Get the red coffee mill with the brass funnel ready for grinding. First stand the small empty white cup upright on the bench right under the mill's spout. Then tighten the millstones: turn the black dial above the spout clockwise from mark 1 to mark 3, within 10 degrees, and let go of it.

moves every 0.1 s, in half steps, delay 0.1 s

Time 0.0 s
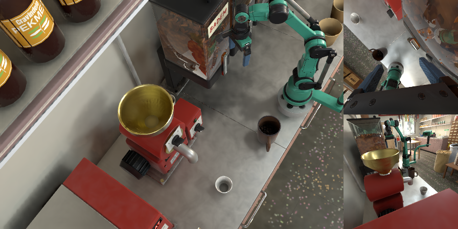C563 R525742417497600493456505590076

hold
R506498494501494506500
R512498484503482519500
R523496472506468533500
R534494457511454546500
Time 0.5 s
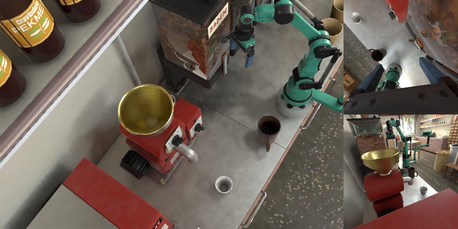C563 R528742414486599494446497584076

R541492449517444552500
R542494443522440554500
R540496444524442549500
R534498450524450540500
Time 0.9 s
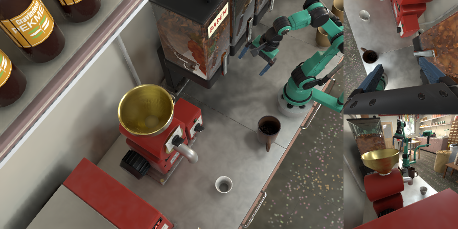C563 R536741403453588496424462553076

R530500454524456532500
R527502454527458529500
R528506451529456528500
R528508446533454528500
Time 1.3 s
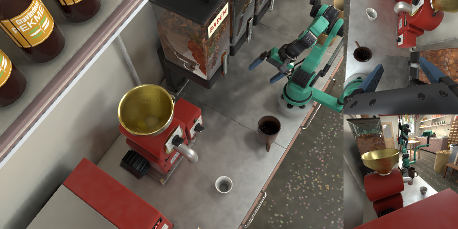C563 R541741395438578495423441524076

R527516440538448525500
R526528427549440519500
R523542417555436514500
R517552414559434509500
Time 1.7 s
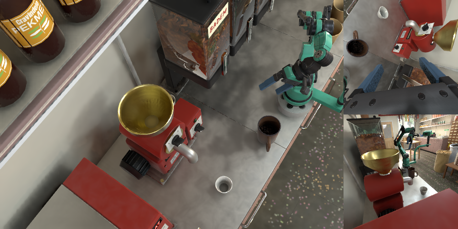C563 R547746380428569490436430469076

R505564413561432508500
R495574410561430508500
R484584411557432508500
R473592412555434509500
